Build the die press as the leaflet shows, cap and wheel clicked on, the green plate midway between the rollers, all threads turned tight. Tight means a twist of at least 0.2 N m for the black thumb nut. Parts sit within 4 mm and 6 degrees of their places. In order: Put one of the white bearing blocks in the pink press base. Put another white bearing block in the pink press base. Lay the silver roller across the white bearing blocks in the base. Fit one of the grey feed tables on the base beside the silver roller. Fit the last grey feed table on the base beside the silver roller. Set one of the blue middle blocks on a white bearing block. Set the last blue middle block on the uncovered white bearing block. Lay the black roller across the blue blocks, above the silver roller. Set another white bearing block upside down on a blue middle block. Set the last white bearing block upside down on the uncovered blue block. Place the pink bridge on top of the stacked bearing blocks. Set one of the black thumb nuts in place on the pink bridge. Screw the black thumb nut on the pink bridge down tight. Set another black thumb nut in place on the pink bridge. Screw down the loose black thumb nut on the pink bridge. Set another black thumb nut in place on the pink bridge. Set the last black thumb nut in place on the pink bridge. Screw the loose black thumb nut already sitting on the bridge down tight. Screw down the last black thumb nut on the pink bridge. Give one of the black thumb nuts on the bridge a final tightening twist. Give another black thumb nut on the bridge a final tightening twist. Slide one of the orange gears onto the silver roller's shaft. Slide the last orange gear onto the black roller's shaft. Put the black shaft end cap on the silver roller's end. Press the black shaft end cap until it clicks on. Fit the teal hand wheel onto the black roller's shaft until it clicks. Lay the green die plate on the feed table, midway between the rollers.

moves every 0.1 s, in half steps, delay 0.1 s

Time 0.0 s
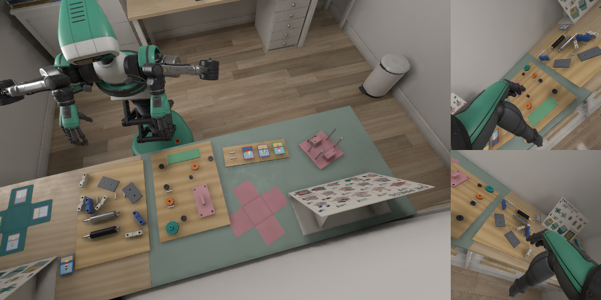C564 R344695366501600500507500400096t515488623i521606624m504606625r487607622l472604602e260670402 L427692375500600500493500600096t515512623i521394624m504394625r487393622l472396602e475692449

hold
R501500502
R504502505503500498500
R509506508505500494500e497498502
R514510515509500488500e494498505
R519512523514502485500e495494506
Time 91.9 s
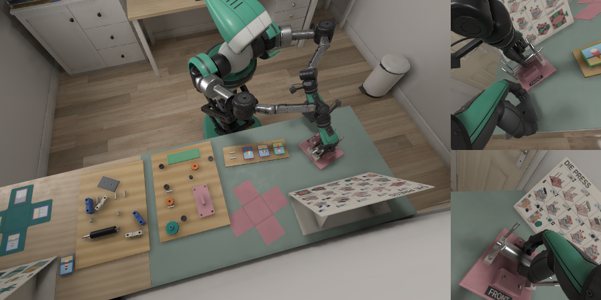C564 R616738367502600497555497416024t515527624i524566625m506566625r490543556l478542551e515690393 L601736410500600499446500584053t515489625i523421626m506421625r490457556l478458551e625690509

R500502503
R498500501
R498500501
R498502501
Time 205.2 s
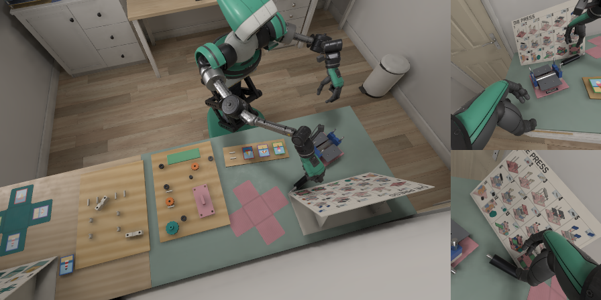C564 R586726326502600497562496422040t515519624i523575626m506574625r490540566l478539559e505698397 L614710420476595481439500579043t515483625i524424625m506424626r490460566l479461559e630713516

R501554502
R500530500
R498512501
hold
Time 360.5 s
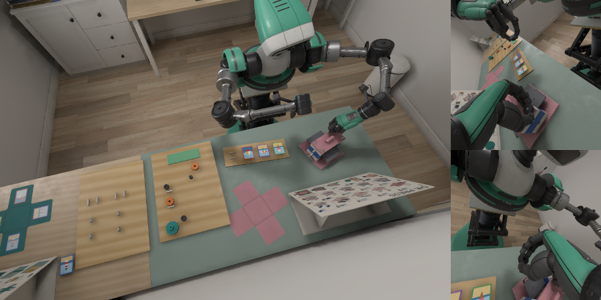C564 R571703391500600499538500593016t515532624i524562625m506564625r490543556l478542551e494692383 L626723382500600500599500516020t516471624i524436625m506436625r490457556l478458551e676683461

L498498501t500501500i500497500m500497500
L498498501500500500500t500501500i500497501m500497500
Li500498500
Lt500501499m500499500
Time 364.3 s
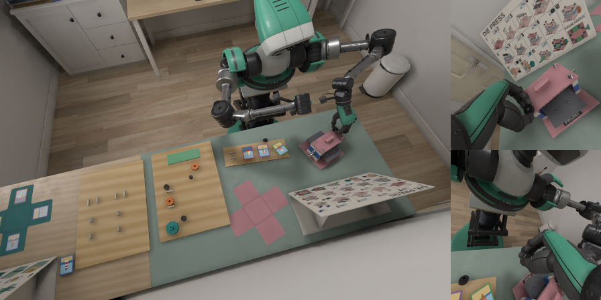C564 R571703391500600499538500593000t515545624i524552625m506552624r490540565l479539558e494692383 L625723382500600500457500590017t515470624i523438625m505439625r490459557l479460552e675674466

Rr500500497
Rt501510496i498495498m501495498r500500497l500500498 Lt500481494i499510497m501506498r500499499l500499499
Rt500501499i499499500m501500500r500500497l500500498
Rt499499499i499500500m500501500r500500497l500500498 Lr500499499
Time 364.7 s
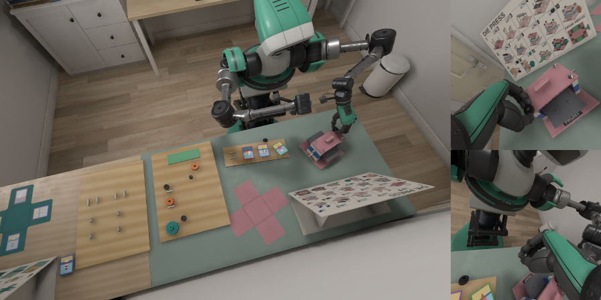C564 R571703391500600499538500593000t515547623i525552625m505551624r490540561l479540555e494692383 L625723382500600500457500590017t515470624i523438625m506439625r490458557l478459551e675674466

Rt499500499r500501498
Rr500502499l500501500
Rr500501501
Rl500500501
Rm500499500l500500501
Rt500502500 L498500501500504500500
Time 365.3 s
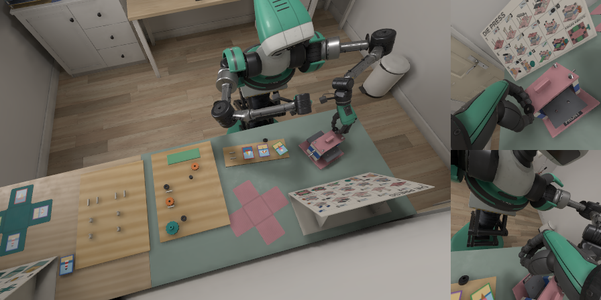C564 R571703391500600499538500593000t515544623i524553625m505552624r490541559l479541554e494692383 L625723382500600500457500590017t515470624i524438625m507438625r490457556l478458551e675674466

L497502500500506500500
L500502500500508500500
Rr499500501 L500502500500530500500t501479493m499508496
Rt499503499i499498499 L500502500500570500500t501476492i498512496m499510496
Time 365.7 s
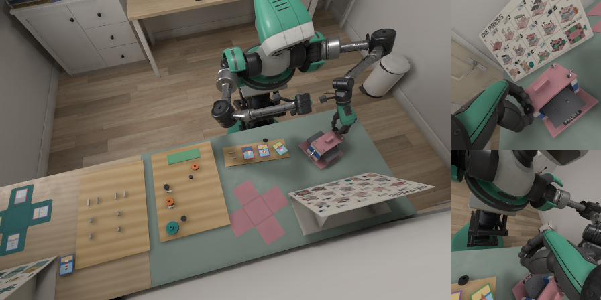C564 R571703391500600499538500593000t515544624i524553625m505552625r490541560l478540554e494692383 L625723382500600500460500592017t514470624i524438625m507438625r490457556l478458551e675674466

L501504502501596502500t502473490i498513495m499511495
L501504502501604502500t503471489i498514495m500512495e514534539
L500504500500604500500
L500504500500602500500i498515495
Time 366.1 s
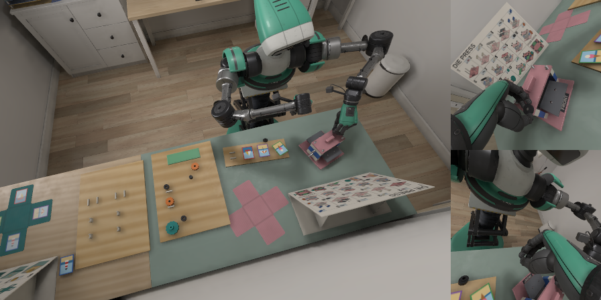C564 R571703391500600499538500593000t515544624i523553625m505552625r490541561l478541554e494692383 L625723382500600501511499599016t513470624i524438625m506438625r490457556l478458551e679682474

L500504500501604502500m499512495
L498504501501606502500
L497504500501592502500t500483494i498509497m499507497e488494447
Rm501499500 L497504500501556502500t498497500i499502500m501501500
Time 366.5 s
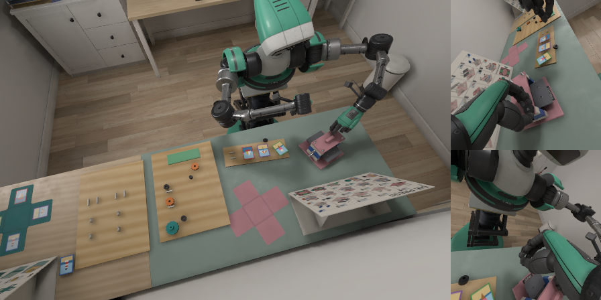C564 R571703391500600499538500593000t515544624i523553625m505552625r490541561l478541554e494692383 L625723382501600500582499557016t516470624i524438625m506439624r490457556l478458551e679684469

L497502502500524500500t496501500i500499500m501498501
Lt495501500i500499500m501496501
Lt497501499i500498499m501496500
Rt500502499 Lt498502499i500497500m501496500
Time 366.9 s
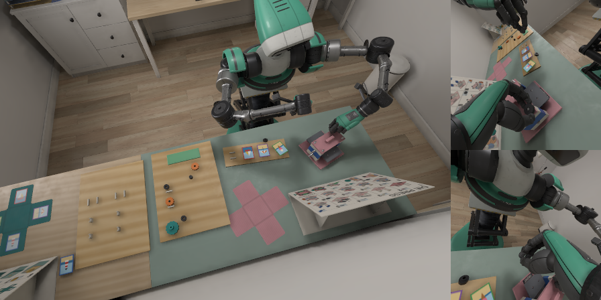C564 R571703391500600500538500593000t515544624i523553625m506552625r490541561l478541554e494692383 L625723382500600500594500534020t516472625i524437626m506438625r490457556l478458551e677683464

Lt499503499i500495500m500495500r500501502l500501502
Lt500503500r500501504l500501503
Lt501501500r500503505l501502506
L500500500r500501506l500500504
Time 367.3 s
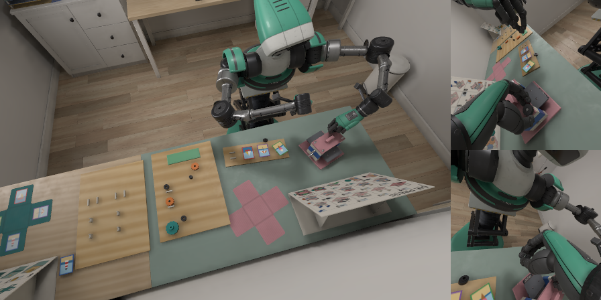C564 R571703391500600499538500593000t515544624i523553625m506552625r490541561l478541554e494692383 L625723382500600500594500534028t514475624i524432625m507432625r490458558l478459552e677683464

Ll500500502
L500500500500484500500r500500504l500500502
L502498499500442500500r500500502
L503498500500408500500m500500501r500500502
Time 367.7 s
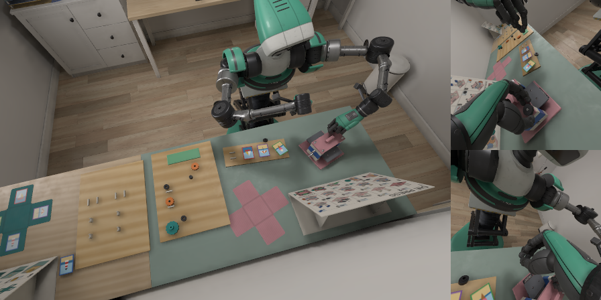C564 R571703391500600499538500593000t515544624i523553625m506552625r490541561l478541554e494692383 L625723382500600500593500538029t515475624i524431625m507431625r490459564l478460556e678683465

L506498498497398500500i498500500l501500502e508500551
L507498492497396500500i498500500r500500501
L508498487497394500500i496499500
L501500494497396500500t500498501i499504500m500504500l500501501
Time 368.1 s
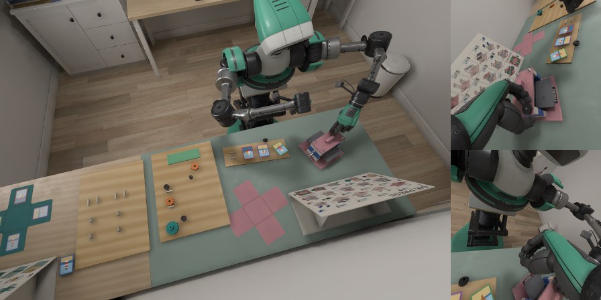C564 R571702391500600499538501593000t515544624i523553625m506552625r490541561l478541554e494692383 L625723383500600501546499589029t515475624i524432625m507431626r490460566l479460559e679683475

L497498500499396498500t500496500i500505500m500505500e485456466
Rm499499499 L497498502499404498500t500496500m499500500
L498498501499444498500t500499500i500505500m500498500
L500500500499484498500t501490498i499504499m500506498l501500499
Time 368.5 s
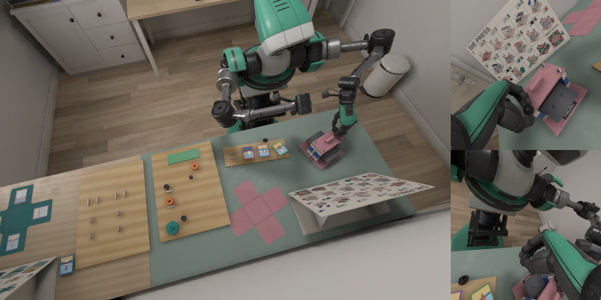C564 R571702391500600499538500593000t515544624i523553625m506552625r490541561l478541554e494692383 L625723382500600500474499596022t515473624i524436625m506435626r490460566l478461560e677676469

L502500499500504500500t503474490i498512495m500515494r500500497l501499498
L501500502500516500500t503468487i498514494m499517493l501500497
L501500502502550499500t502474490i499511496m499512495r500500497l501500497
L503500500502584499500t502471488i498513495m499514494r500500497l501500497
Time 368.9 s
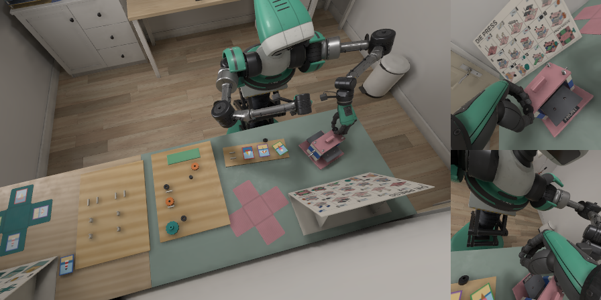C564 R571703391500600500538500593000t515544623i523553625m505552625r490541561l478541554e494692383 L625723382500600500469500595016t516470624i523439624m507437625r490460564l479461558e677676469

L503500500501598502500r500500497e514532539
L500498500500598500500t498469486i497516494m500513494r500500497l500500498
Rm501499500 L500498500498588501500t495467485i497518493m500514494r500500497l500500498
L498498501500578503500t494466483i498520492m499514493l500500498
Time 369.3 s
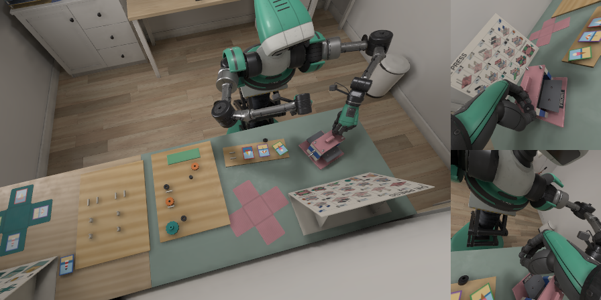C564 R571703391500600499538500593000t515544623i523553625m505552625r490541561l478541554e494692383 L625723382501600501536499593014t523468623i523437625m506439624r490460561l479461555e679682475

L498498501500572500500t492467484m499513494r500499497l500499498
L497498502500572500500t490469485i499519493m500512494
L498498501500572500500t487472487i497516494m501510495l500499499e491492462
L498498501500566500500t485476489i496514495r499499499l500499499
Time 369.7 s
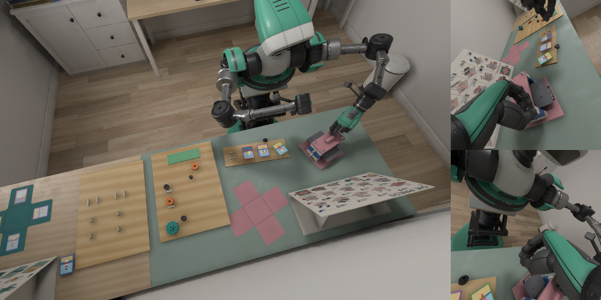C564 R571703391500600499538500593000t515544623i523553625m506552625r490541561l478541554e494692383 L625723382500600500575500566010t526465623i525439624m504441624r490459558l479460553e679684470

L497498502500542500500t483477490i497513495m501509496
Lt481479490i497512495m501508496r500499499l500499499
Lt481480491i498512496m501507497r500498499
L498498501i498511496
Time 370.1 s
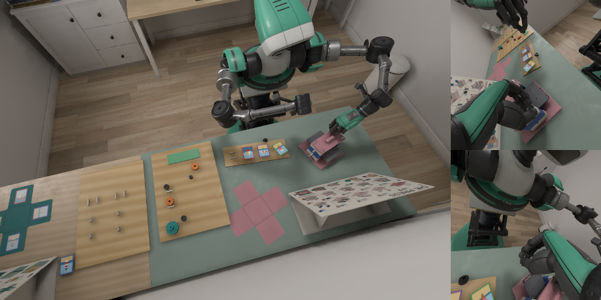C564 R571703391500600499538500593000t515544623i523553625m506552625r490541561l478541554e494692383 L625723382500600500594500535011t527466623i524439624m505441624r490458556l478459551e678683465

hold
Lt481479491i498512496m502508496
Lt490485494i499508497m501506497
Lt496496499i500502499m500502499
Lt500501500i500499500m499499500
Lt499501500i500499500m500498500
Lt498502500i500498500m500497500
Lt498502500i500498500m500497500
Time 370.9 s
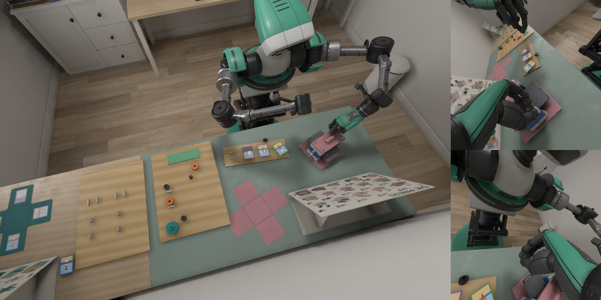C564 R571703391500600500538500593000t515544623i523553625m506552625r490541561l478541554e494692383 L625723382500600500594500534014t528467623i524437625m504440624r490457556l478458551e677683464

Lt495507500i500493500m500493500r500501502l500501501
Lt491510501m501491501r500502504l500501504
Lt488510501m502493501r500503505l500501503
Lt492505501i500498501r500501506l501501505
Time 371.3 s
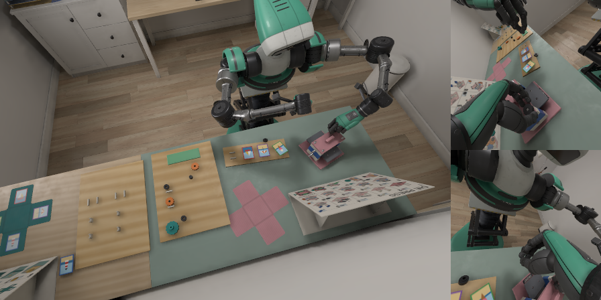C564 R571703391500600499538500593000t515544623i523553625m506552625r490541561l478541554e494692383 L625723382500600500594500534026t524474623i524432625m504432624r490458558l478459552e677683464

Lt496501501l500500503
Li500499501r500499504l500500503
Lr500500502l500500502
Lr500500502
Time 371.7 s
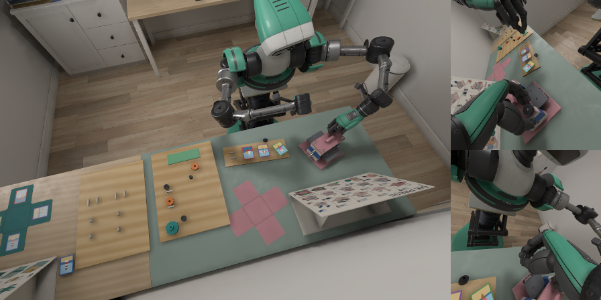C564 R571703391500600499538500593000t515544623i523553625m506552625r490541561l478541554e494692383 L625723382500600500594500534034t516478625i524429626m506429625r490459564l478460557e677683464

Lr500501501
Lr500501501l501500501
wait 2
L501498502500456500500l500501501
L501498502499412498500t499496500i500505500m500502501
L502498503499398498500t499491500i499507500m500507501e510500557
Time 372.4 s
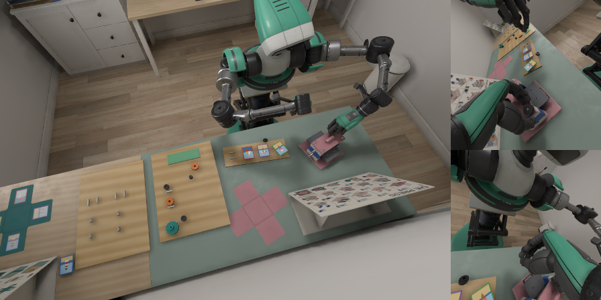C564 R571703391500600500538500593000t515544623i523553625m506552625r490541561l478541554e494692383 L625723382500600501589500545034t516478625i524429626m506429625r490460566l479460559e678683467

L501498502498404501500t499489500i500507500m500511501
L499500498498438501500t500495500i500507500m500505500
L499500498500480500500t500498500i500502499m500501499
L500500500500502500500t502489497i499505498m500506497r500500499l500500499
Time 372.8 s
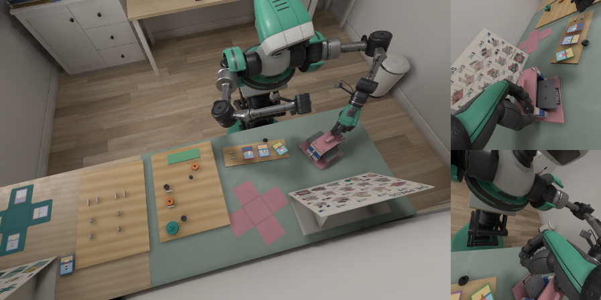C564 R571703391500600499538500593000t515544623i523553625m506552625r490541561l478541554e494692383 L625723383500600500545500589020t514471625i524436626m506436627r490460566l478461560e679683475

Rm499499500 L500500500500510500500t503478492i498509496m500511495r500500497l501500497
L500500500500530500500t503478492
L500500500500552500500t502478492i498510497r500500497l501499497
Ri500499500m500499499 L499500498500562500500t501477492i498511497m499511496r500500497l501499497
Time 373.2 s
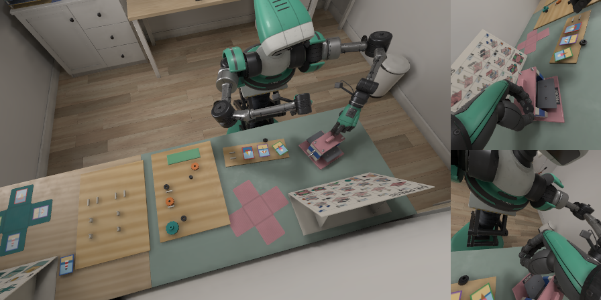C564 R571703391500600499538500593000t515544623i523553625m506552625r490541561l478541554e494692383 L625723383500600500553500585017t516469624i524437625m507437625r490460564l479461557e680684475

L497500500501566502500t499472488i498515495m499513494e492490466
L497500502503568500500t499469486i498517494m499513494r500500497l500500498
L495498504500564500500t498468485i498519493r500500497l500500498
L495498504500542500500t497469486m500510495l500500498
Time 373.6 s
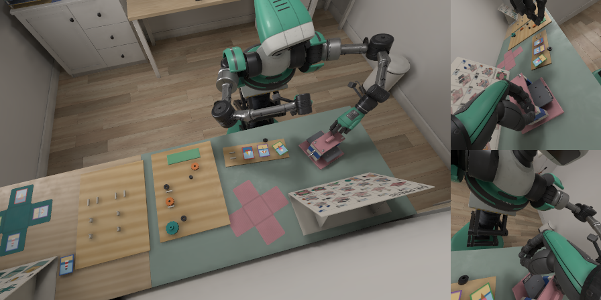C564 R571703391500600499538500593000t515544623i524553625m506552625r490541561l478541554e494692383 L626723382500600500586500551015t520468624i523436626m506440624r490460561l479460554e678683468

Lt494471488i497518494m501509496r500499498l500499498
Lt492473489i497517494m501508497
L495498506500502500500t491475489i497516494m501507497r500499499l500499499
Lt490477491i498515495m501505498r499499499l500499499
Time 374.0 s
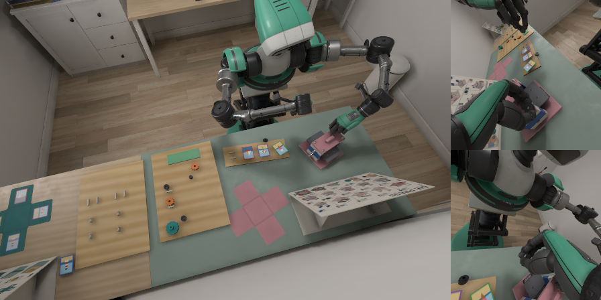C564 R571703391500600500538500593000t515544623i524553625m506552625r490541561l478541554e494692383 L626723382500600499594500535014t522468624i524436626m505441624r490459558l479459552e677683465

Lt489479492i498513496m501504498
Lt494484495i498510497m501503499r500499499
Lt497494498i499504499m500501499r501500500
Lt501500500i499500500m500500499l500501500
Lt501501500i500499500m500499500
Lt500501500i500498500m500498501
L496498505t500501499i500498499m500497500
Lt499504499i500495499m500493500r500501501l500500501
